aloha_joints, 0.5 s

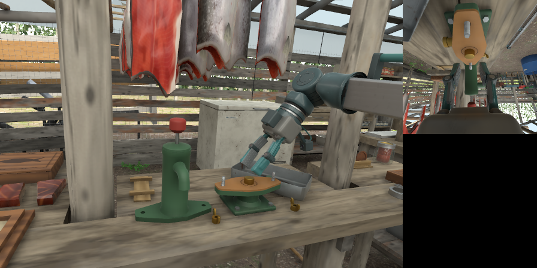R joints 15 93 135 146 36 -87 -82, 819 -71 104, 24 54 -81, -92 39 -1, 41. Torso joints 623. Base. Camera 501 384 297, 72 -65 -23, -66 -75 6
[0.265, 1.616, 0.135, 0.146, 0.627, -1.519, -1.439, 0.43, 0.623, 0.000, 0.000, 0.000]

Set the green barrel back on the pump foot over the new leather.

[0.122, 1.710, 0.151, 0.162, 0.523, -1.547, -1.260, 0.94, 0.623, 0.000, 0.000, 0.000]
